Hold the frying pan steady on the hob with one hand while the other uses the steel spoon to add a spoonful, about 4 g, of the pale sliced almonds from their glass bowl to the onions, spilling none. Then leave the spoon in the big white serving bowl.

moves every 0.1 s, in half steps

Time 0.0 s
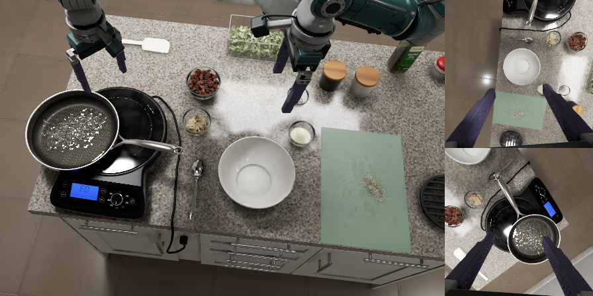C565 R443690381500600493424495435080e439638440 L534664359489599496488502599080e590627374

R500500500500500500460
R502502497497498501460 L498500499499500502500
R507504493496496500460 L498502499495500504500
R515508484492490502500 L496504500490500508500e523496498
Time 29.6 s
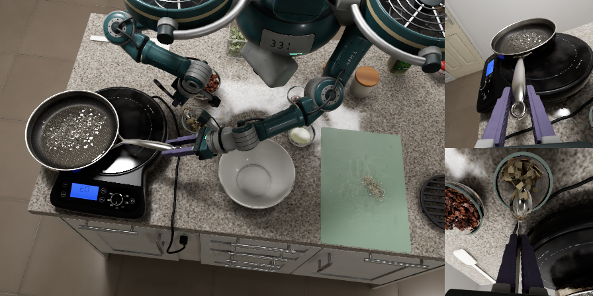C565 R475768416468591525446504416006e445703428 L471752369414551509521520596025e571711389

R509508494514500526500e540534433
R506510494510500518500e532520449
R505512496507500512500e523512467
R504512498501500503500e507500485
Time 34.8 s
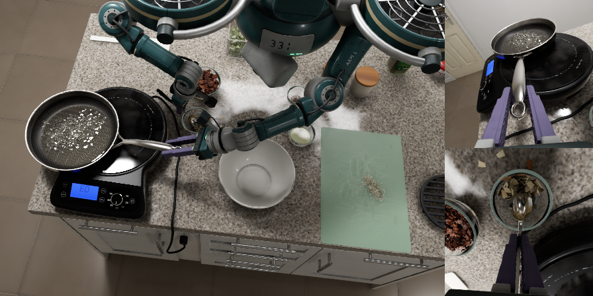C565 R478777414486598514447504415006e443698433 L471752369414551509521520596025e571711388

hold
hold
hold
hold
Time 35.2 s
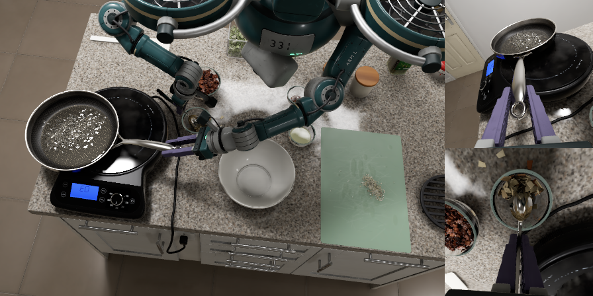C565 R478777414486598514447504415006e443698433 L471752369414551509521520596025e571711388

hold
hold
hold
hold
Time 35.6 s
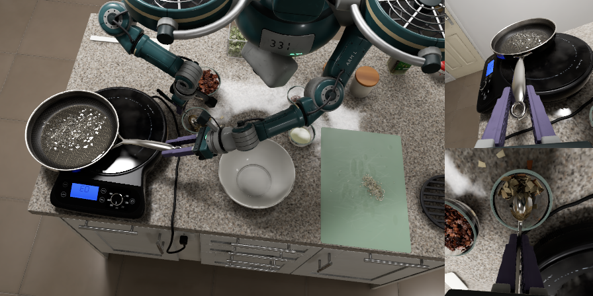C565 R478777414486598514447504415006e443698433 L471752369414551509521520596025e571711388

hold
hold
hold
hold
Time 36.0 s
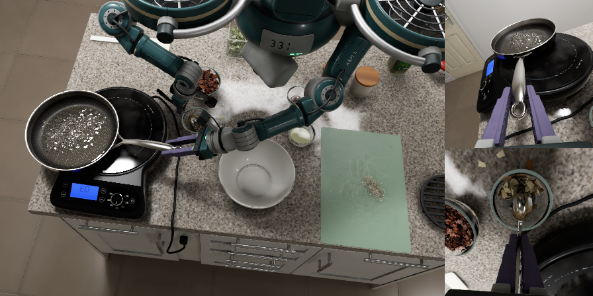C565 R478777414486598514447504415006e443698433 L471752369414551509521520596025e571711388

hold
hold
hold
hold
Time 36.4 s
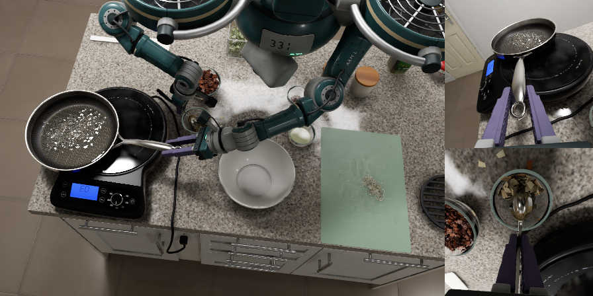C565 R478777414486598514447504415006e443698433 L471752369414551509521520596025e571711388

hold
hold
hold
hold
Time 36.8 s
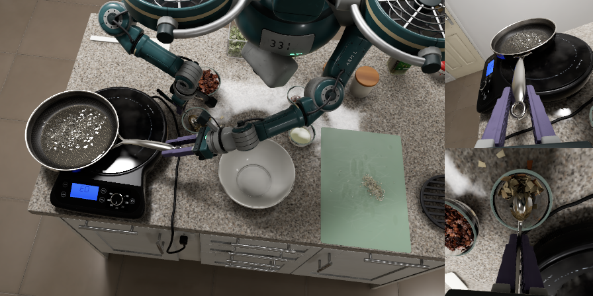C565 R478777414486598514447504415006e443698433 L471752369414551509521520596025e571711388

hold
hold
hold
hold
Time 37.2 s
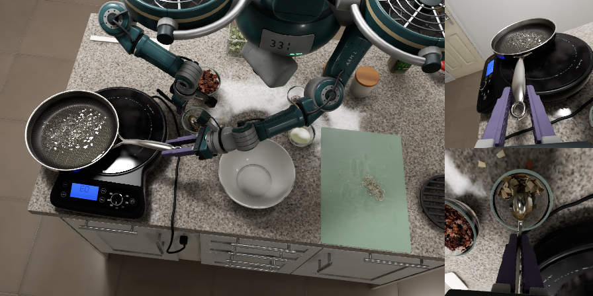C565 R478777414486598514447504415006e443698433 L471752369414551509521520596025e571711388

hold
R500500500499504497500
R501502498500508496500
R499504497500512493500
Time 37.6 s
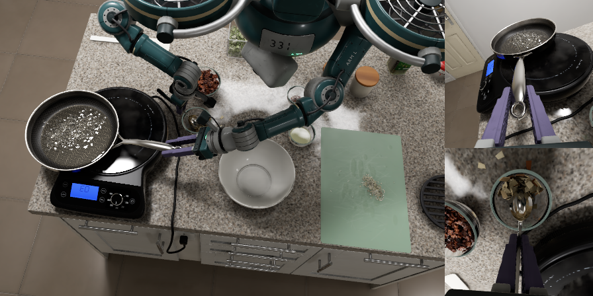C565 R478777414488598515444506417006e442698433 L471752369414551509521520596025e571711388

R499506497498514489500
R497506498495514490500
R498504499492512490500
R498504499489506491500
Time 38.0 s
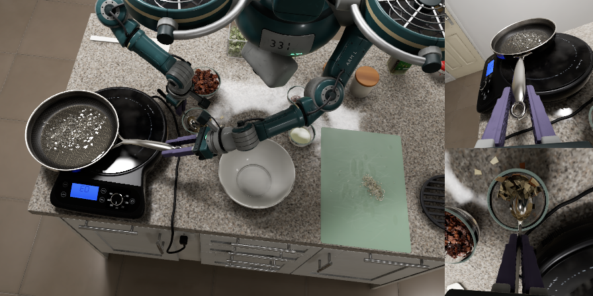C565 R478778414495599513439507421006e441695436 L471752369414551509521520596025e571711388

R499502502487498491500
R499502502484488495500
R499502502483482496500
R499502502488486500500
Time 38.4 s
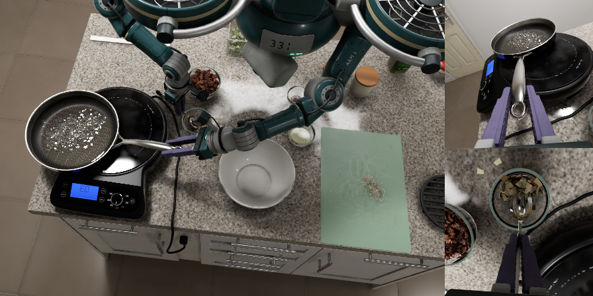C565 R478779414499600502444501417006e440692441 L471752369414551509521520596025e571711388

hold
hold
hold
hold
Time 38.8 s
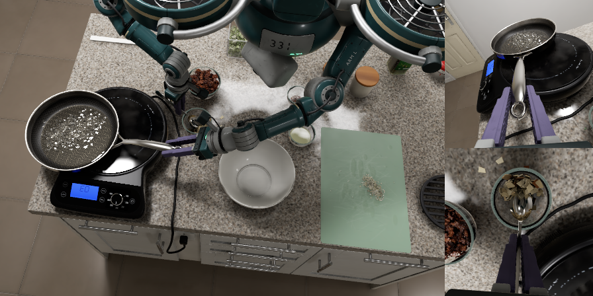C565 R478779414499600501445500416006e440691442 L471752369414551509521520596025e571711388

hold
hold
hold
hold
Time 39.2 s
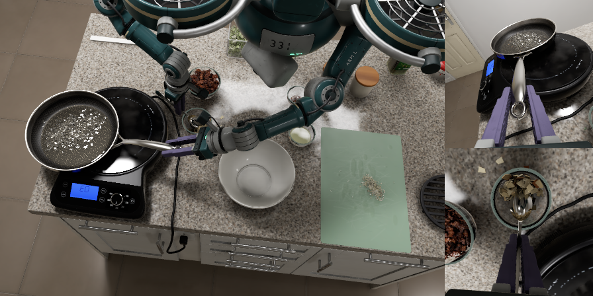C565 R478779414499600501445500416006e440691442 L471752369414551509521520596025e571711388

R499498497496494500500
R499498497493486500500
R498498499492482502500
R499500502494482501500
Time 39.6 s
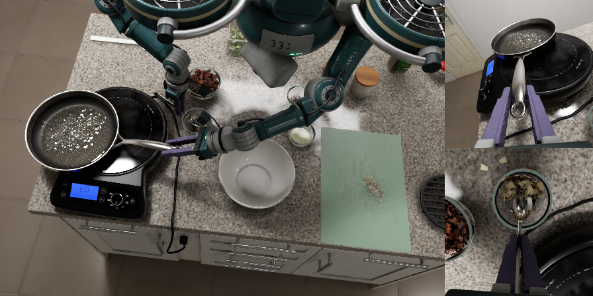C565 R478778414498600496452496412006e440690443 L471752369414551509521520596025e571711388

R501498503497482501500
R501498503500484500500
R499498502500490500500
hold
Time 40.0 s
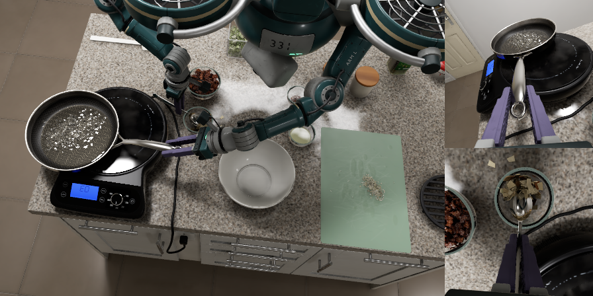C565 R478778414498600496460495408006e439690444 L471752369414551509521520596025e571711388

hold
hold
hold
hold
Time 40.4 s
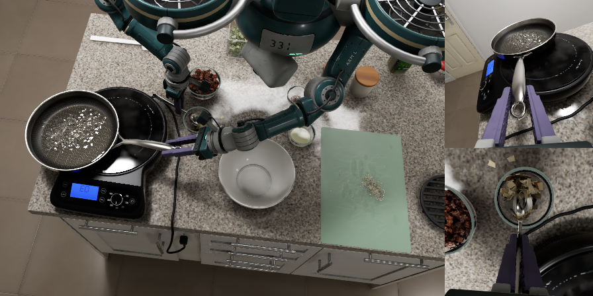C565 R477778414499600496460495408006e439689444 L471752369414551509521520596025e571711388

hold
hold
hold
hold
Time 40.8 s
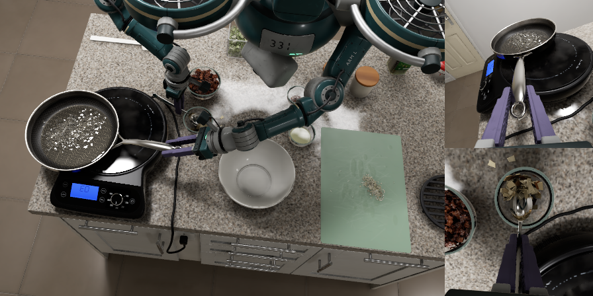C565 R477778414499600496460495408006e439689444 L471752369414551509521520596025e571711388

hold
hold
hold
hold
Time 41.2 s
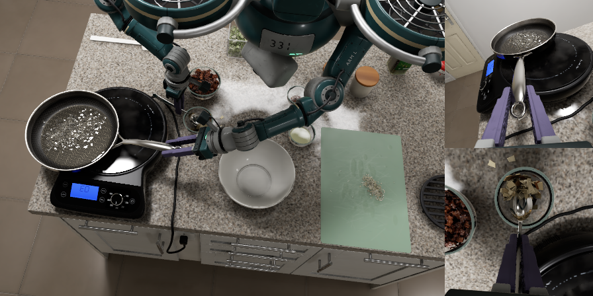C565 R477778414499600496460495408006e439689444 L471752369414551509521520596025e571711388

hold
hold
hold
hold
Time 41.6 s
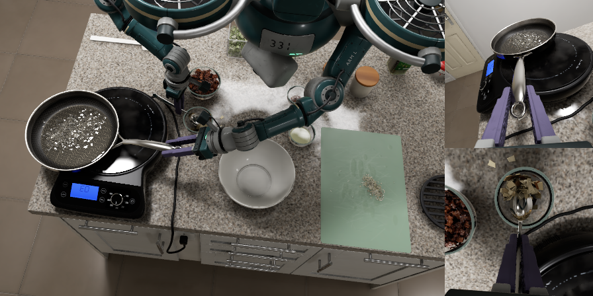C565 R477778414499600496460495408006e439689444 L471752369414551509521520596025e571711388

hold
hold
hold
hold
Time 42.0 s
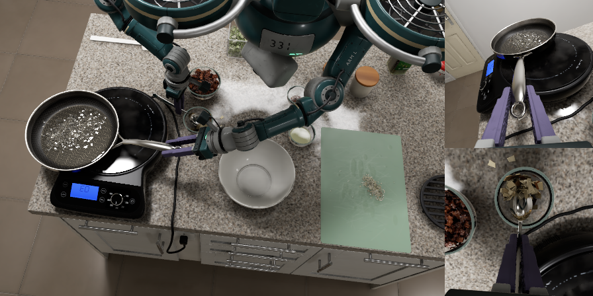C565 R477778414499600496460495408006e439689444 L471752369414551509521520596025e571711388

hold
hold
hold
hold
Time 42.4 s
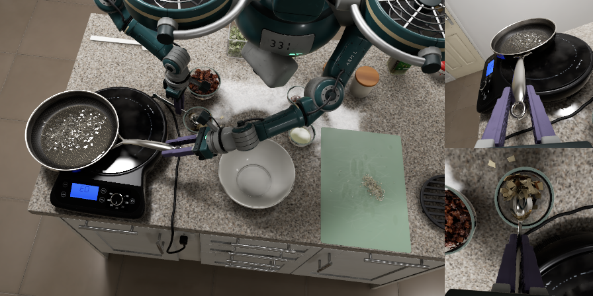C565 R477778414499600496460495408006e439689444 L471752369414551509521520596025e571711388

hold
hold
hold
hold
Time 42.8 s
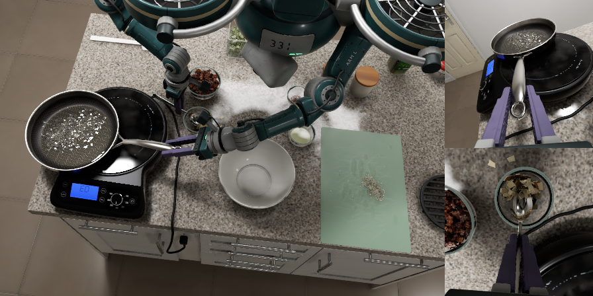C565 R477778414499600496460495408006e439689444 L471752369414551509521520596025e571711388

hold
hold
hold
R500500500500502496500
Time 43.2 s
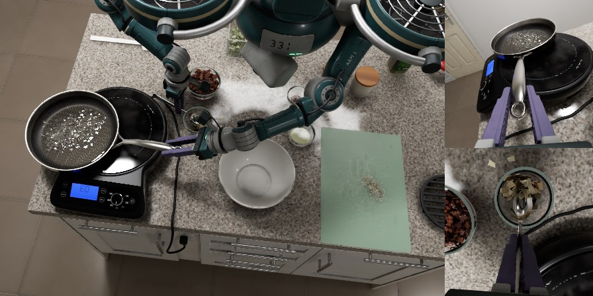C565 R478778414499600496460495408006e439689444 L471752369414551509521520596025e571711388

R499500502500504493500
R497498505499506490500
R495498504499506490500
R495498504498506489500
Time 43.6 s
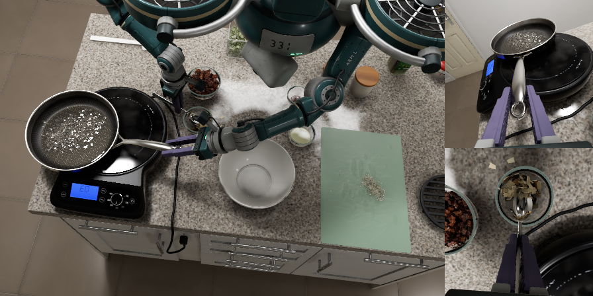C565 R477778415504600496457498410006e439687447 L471752369414551509521520596025e571711388

R495498504498506489500
R494498506496506488500
R494498506495506485500
R494500506494506484500
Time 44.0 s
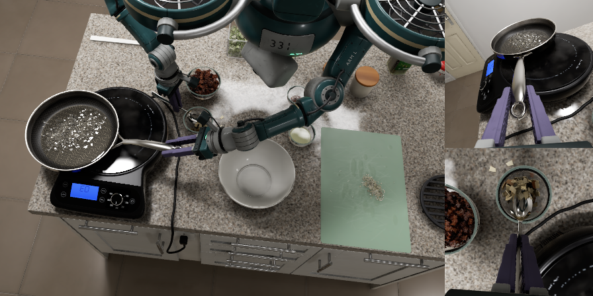C565 R476778416512599493454499411006e439682450 L471752369414551509521520596025e571711388

R494500506493506481500
R495500504492504483500
R493500503490504482500
R498500503490502482500
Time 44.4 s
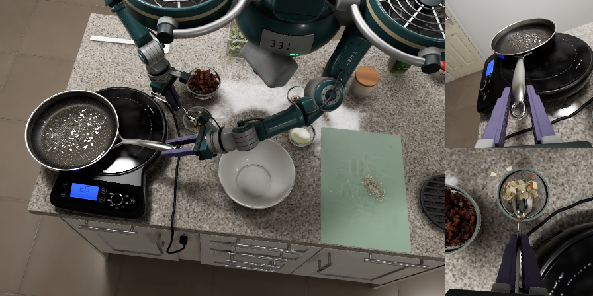C565 R475778417525596486450501413006e440678454 L471752369414551509521520596025e571711388

R496500502490502482500
R499500502492500483500
R497498498490500482500
R498496496489500484500
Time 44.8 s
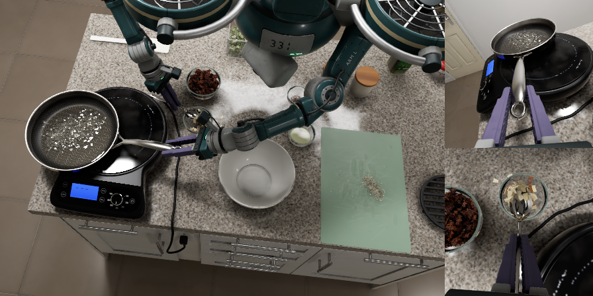C565 R475778417537591481450502413006e440676454 L471752369414551509521520596025e571711388

R498494496490500486500
R499494497492500490500
R499492497494500491500
R501490498495500492500
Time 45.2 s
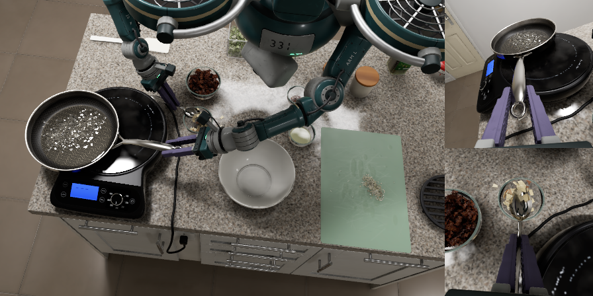C565 R474777417543587476450501413006e440676456 L471752369414551509521520596025e571711388

R501488498497500493500
R501492498498500496500
hold
hold
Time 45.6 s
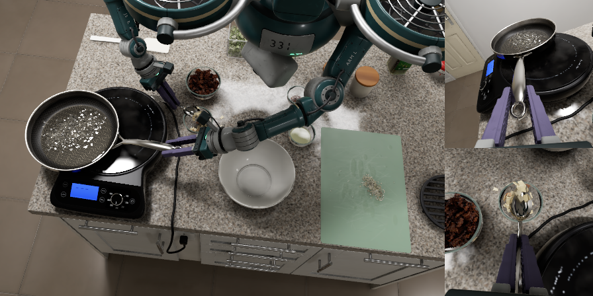C565 R475775417545586475450501413006e441675458 L471752369414551509521520596025e571711388

hold
hold
hold
hold
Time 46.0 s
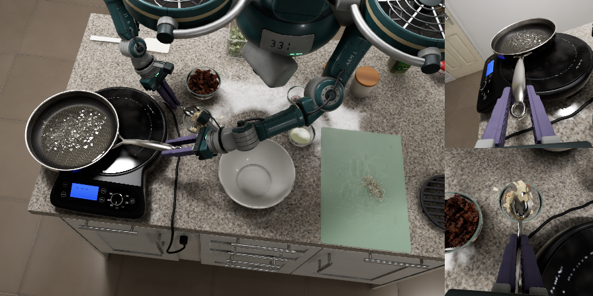C565 R475775417545586475450501413006e441675458 L471752369414551509521520596025e571711388

R500498500
hold
Re502506511
hold
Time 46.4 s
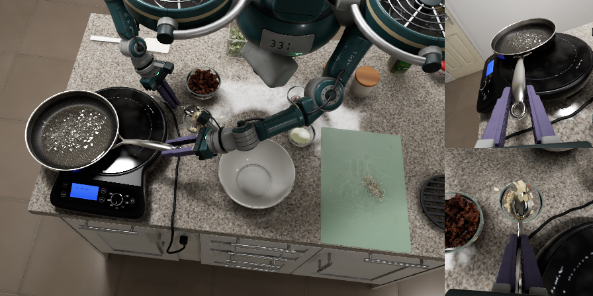C565 R475775417545586475450501413006e441676459 L471752369414551509521520596025e571711388

Re504510517
Re504510519
hold
R500496500
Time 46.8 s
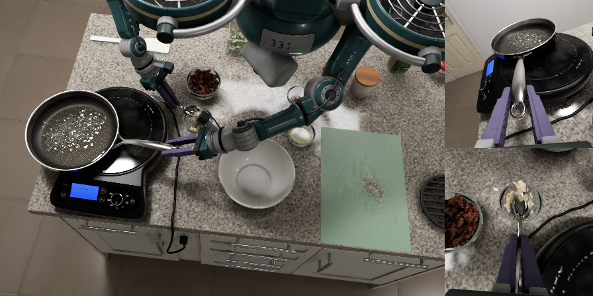C565 R475775417545586475450501413006e442677462 L471752369414551509521520596025e571711389

R500492500
R500486500e506498513
R499480497
R501470498
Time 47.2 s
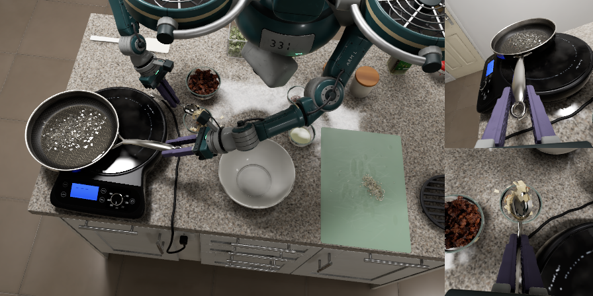C565 R475772417544586475450501413006e442677464 L471752369414551509521520596025e571711388

R500462500
R500456500
R496454500
R488454497498502499500
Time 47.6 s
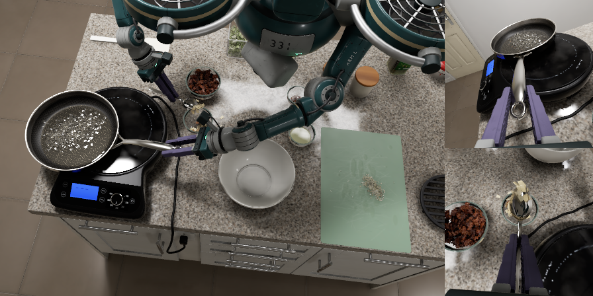C565 R474764417544586475450501413006e445672469 L471752369414551509521520596025e571711388

R479458496498504499500
R468462494498506499500
R458468492500508500500
R446474492500510500500
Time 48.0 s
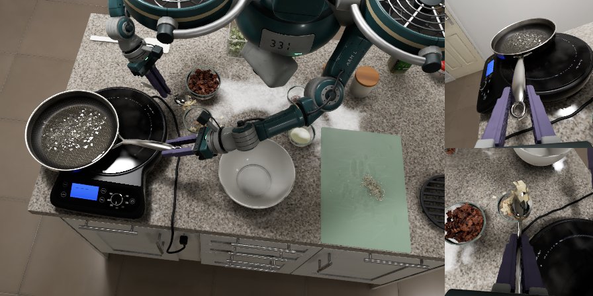C565 R469758416544586473447500415006e448669473 L471752369414551509521520596025e571711388

R437482491499510502500
R428486490497512501500
R422488488499514502500
R420490487499514502500
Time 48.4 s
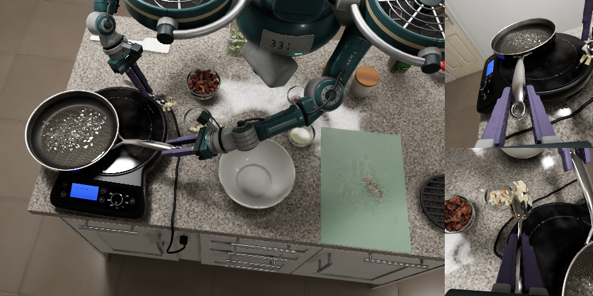C565 R454754414541586468439500420006e448671474 L471752369414551509521520596025e571711388

R422490488498514503500
R422492488496514502500
R419492489498514503500
R420494487499514502500
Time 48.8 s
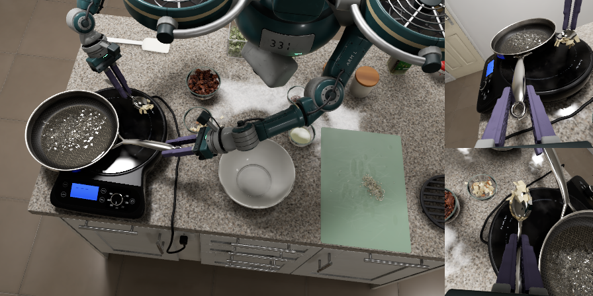C565 R439752411537586464433498426006e446673472 L471752369414551509521520596025e571711388

R420494487499514502500
R422494488499516502500
R422494488498516503500
R423496487498514503500
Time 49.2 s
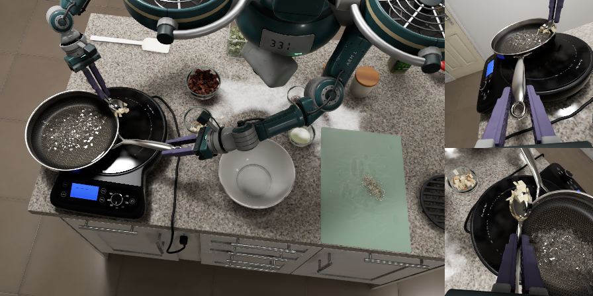C565 R424751409532585459426496433006e443676466 L471752369414551509521520596025e571711388

R426496486498512503500
R434496489499512502500
R442496491499512502500
R453498492499510502500
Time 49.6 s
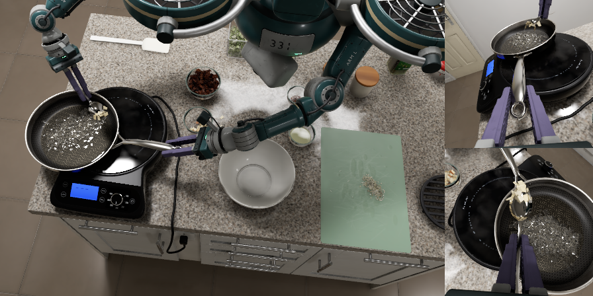C565 R412751406529585456421495439006e441680459 L471752369414551509521520596025e571711388

R464500494
R474500496499504502500
R483498496
hold
